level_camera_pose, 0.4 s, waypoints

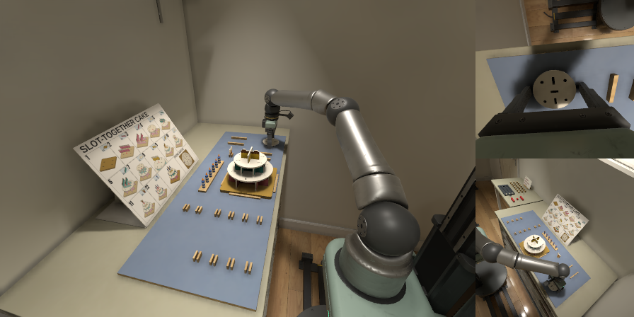R 153 492 1011, 0 100 0, -26 0 -97, 97. Base. Camera 518, -2 50 86, 100 3 0
R538623503500600500474500403097 B500500500

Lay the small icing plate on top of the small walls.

R538622503500600500474500403076
